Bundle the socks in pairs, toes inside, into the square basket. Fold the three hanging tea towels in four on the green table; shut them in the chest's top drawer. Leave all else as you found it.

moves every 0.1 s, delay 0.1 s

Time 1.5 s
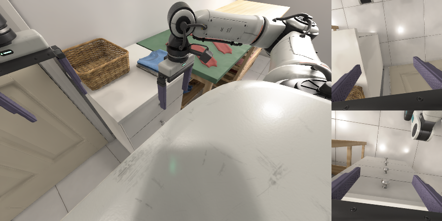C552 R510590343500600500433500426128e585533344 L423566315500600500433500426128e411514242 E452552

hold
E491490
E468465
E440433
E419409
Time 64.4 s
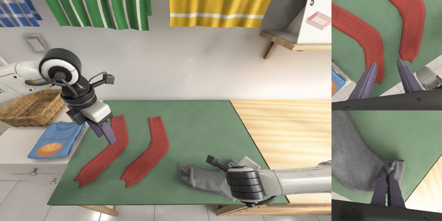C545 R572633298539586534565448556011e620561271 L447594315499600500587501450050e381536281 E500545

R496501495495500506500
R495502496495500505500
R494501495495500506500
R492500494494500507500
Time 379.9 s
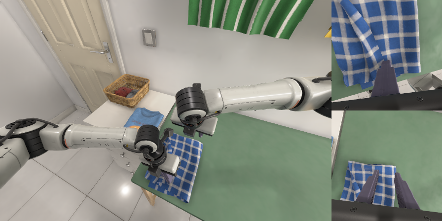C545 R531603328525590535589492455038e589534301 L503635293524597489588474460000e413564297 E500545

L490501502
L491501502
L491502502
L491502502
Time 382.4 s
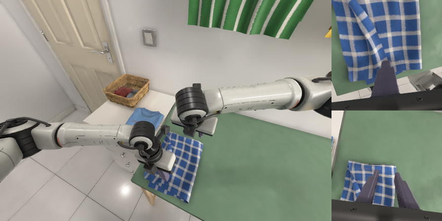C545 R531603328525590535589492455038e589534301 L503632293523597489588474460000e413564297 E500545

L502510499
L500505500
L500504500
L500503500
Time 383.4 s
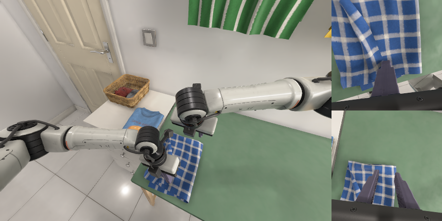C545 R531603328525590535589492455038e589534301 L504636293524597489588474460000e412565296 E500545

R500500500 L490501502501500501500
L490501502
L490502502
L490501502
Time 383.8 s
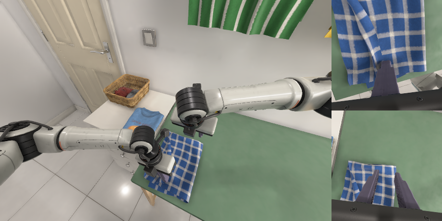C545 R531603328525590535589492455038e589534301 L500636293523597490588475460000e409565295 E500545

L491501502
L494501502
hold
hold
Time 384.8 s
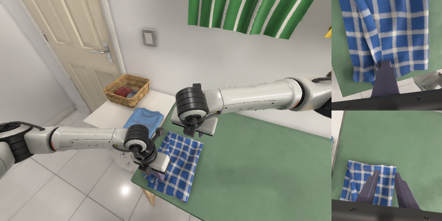C545 R531603328525590535589492455038e589534301 L496636295523597490588475460000e405564293 E500545

L488501502499500500500
L489501503
L489501503
L488498503
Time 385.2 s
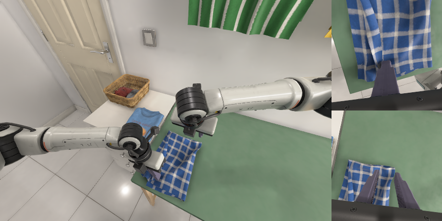C545 R531603328525590535589492455038e589534301 L491636296524597489588474460000e401563291 E500545

L486495503
L488494503
L490494502
L491494502
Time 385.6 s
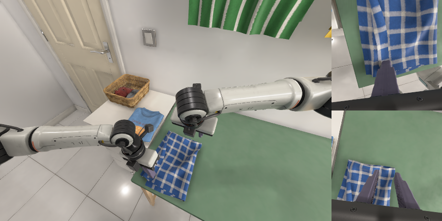C545 R531603328525590535589492455038e589534301 L486634297523597489588474460000e397561289 E500545

L492493503500500501500
L497485501502500505500e505488509
L503476498504500509500e516483518
L506472497505500510500
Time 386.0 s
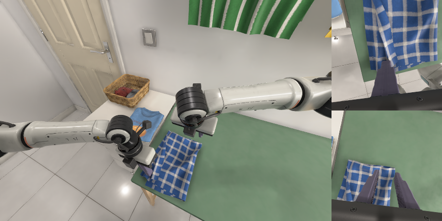C545 R531603328525590535589492455038e589534301 L485627297517598492589481459000e399556293 E500545

L505473498504500510500
L503484499502500506500
L501495500
hold
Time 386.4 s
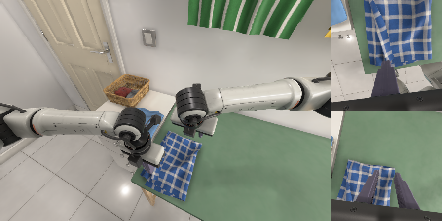C545 R531603328525590535589492455038e589534301 L486620297508600497591491459000e405552298 E500545

hold
R507509503496500503505 L518501493501500502516
R513519505492499507511 L535502486502500504537
R515526505490499509500 L543503484502501506500
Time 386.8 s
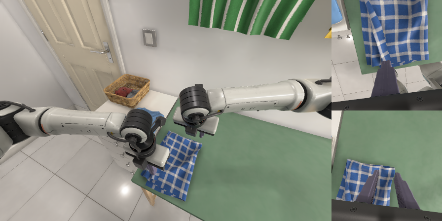C545 R534607329521593529590494456039e594536299 L494620293505600498591495459000e416553302 E500545

R513530503490499510513 L543504483502501506540
R509533501490498510500 L540506483502500505540
R507534499490498510500 L536510484502500504529
R505535499491499509500 L530521487502500502500
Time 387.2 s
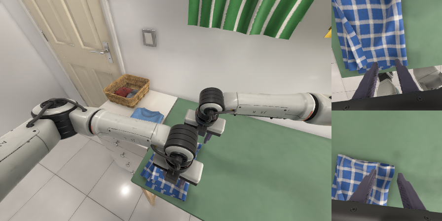C545 R539622329506599514591501459052e604544292 L511623286496600501591504458052e441555305 E500545

R503532499494500507500 L523528490
R502519499497500504500 L512519494
R501506500
L501500500
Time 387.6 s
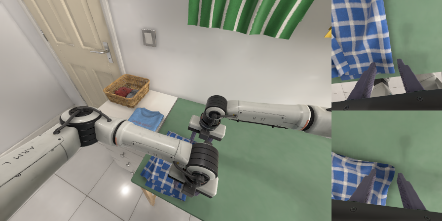C545 R540631329499600508591505459052e606548290 L517631283495600502591505458052e448559303 E500545

hold
L500501501
R499504499 L499504501
R498508499 L498507501
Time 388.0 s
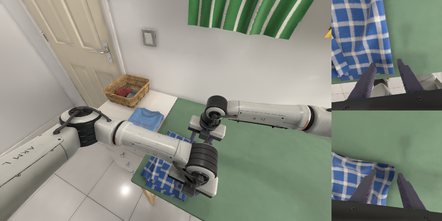C545 R539632329499600508591505459052e606549290 L517632283496600502591504458052e448560303 E500545

R499509500 L498509501
R499509500 L498510502
R499509499500500499500 L499509502
R499508499 L499508501
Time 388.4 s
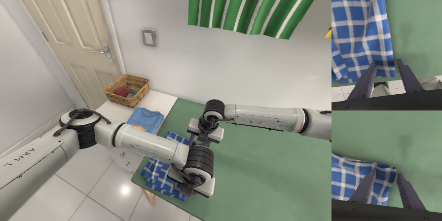C545 R539636329499600508591504459052e605551290 L517636284496600502591504458052e447561303 E500545

R499505500 L499505500
R500502500
hold
hold
hold
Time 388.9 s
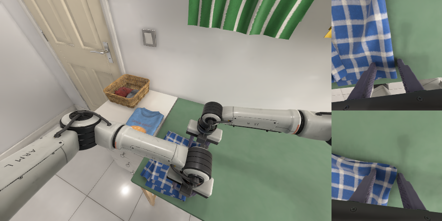C545 R539637329500600508591504459052e604552291 L516637284496600502591504458052e447562302 E500545

R500501500 L500501501
R500503500 L500502501
R500504500
R500504500 L500501500
L500502500
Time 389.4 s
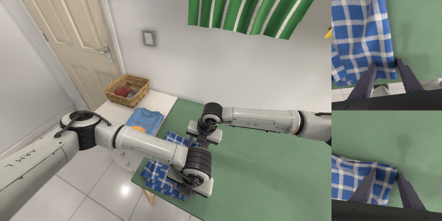C545 R539638329499600508591504459052e604552291 L517638284496600502591504458052e447562303 E500545

R500503500
hold
hold
R500502500 L500502500
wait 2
R500502500500500500493 L499502500500500499493
L499502500500499499500
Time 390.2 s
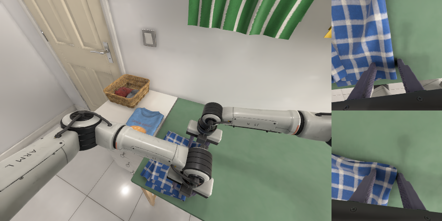C545 R539638329499600508591504459052e604552290 L517638284496600502591505458052e447562302 E500545

R499502500499500500485 L499502501499499499485
R498502501
R498502501500500500478 L499502500500500500483
L499502499
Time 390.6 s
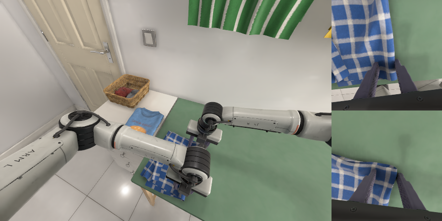C545 R538638329499600508591504459052e604552291 L516638285496600502591504459031e447562302 E500545

R499502500500500500470 L499502500499500499491
R499502500
R499503501500500499490 L498503501500500500492
hold
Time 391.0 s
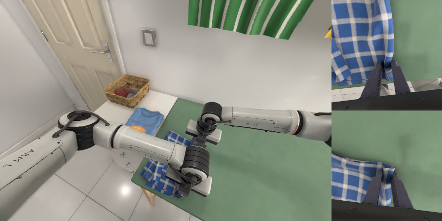C545 R537637329498600508591505459015e603552291 L516637285497600501591503459016e446562303 E500545

R500503501500500500494 L497503501500500500492
L496502502
R501503502499500499494 L495503503500499501495
R500503502499500499494 L495504502500500501495
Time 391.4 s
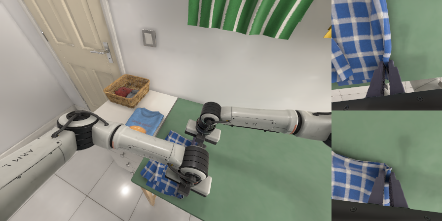C545 R537637330498600508591505459010e603552292 L516637285498600501591502459008e445562303 E500545

R500504502500500499495 L495505502
R500503501501500500495 L495504502
R500503501501500500495
L496504503
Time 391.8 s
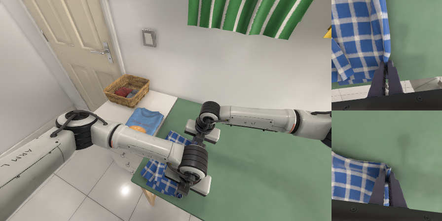C545 R537637330498600508591505459010e603552292 L516637285498600501591502458006e444562303 E500545

L496504503
hold
L496503503
hold
L496504502
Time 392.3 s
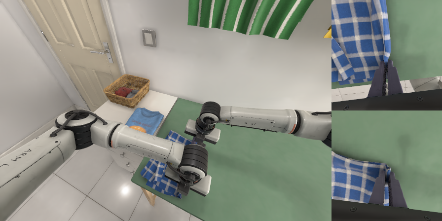C545 R537637330499600508591505459010e603552292 L516636285498600501591502458006e444562303 E500545

hold
hold
R498492503501500499500 L495494503501499502500
R496480505502500499500 L492483504502499503500
R493473506502500499500 L493476503501500502500
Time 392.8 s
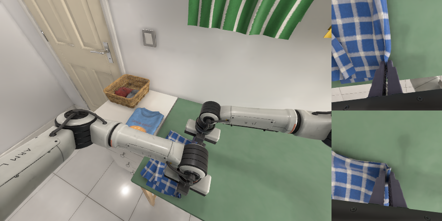C545 R536635330499600509591505459008e603550292 L514634285496600502591504459004e444559303 E500545

R492471505502500499500 L493472503501500501500
R490470505502500498500 L490470504501500500500
R487469506502500497500 L487470505501500498490
R485469507502500496500 L486470506502500497500
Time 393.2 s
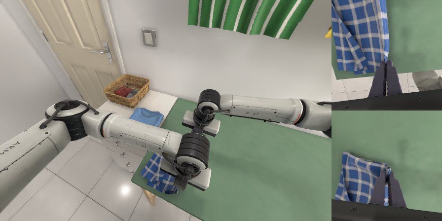C545 R532621332501599512591504459008e599545295 L510621287496600504591505459004e439553306 E500545

R484469507502500496500 L485470506502500498500
R484469508502500497500 L484470506501500498500
R484469508502501497500 L483470507501501497500
R483470508502501495500 L484471507502501496500
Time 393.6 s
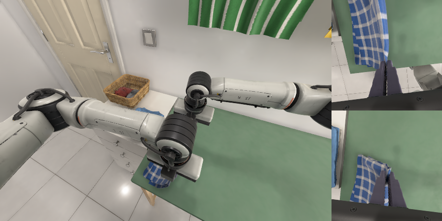C545 R525607336506599515591501459008e590538300 L503607290501600507591502459004e429546306 E500545

R483472507502501494500 L484472506502500496500
R484473507502501495500 L485473506501500496500
R485474507502500495500 L486475506501501495500
R486477507503500495500 L486478506502501496500
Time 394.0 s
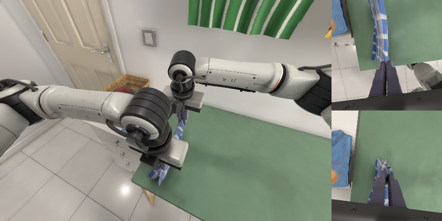C545 R518595339514597517590495458008e578531304 L497595293509599510591496458004e417540304 E500545

R487480506502501496500 L487481505501500497500
R493488503 L493489503500500498500
hold
L501500500
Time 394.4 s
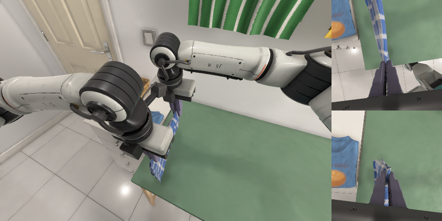C545 R513588341519596519590491457008e572527305 L492588295513598511590492458004e412538302 E500545

hold
hold
hold
hold
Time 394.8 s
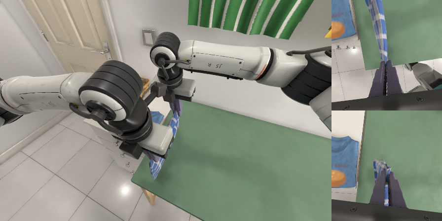C545 R513588341519596519590491457008e572527305 L493588295513599511590493458004e412538303 E500545

hold
hold
hold
hold
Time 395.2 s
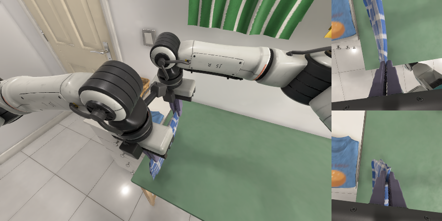C545 R513588341519596519590491457008e572527305 L493588295513599511590493458004e412538303 E500545

hold
hold
hold
hold
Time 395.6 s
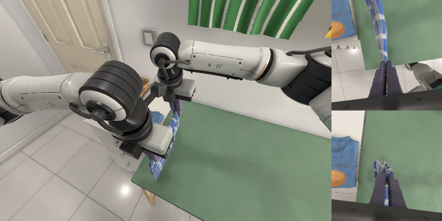C545 R513588341519596519590491457008e572527305 L493588295513599511590493458004e412538303 E500545

hold
hold
hold
hold
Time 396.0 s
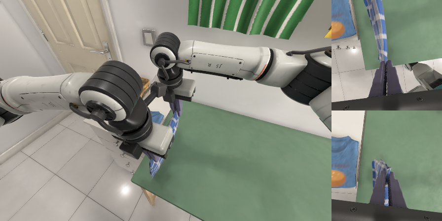C545 R513588341519596519590491457008e572527305 L493588295513599511590493458004e412538303 E500545

hold
hold
hold
hold
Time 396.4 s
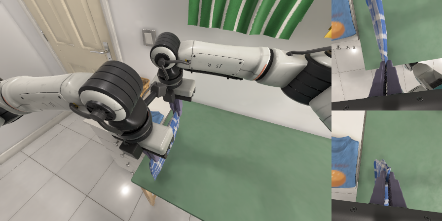C545 R513588341519596519590491457008e572527305 L493588295513599511590493458004e412538303 E500545

hold
hold
hold
hold
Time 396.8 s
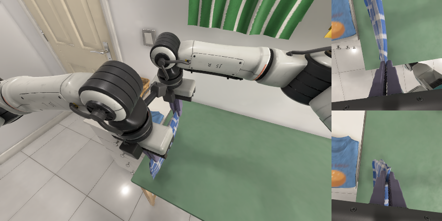C545 R513588341519596519590491457008e572527305 L493588295513599511590493458004e412538303 E500545

hold
hold
R492501508501500497500 L492500508501501497500
R485503515502501496500 L485502515501501495500
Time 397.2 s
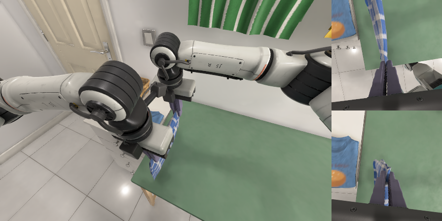C545 R513588341519596519590491457008e570527306 L492588295514598511590492458004e409539301 E500545

R485508513502501497500 L485507512500500496500
R491514508 L492513506
R498521503501499502500 L498521502500500502500
R501527500500499504500 L500527500500500504500
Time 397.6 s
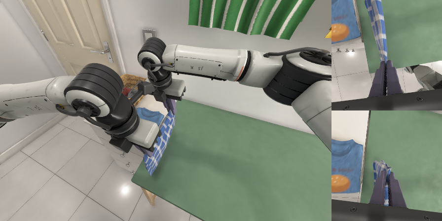C545 R508593346522595521589489456008e564530306 L487592300518598512590489457004e402543298 E500545

R507528498499499505500 L506527497500500505500
R513525495499499506500 L513525494499499506500
R519523492499499507500e534511495 L519523492499499507500
R523523490499498507500 L522522490499499507500
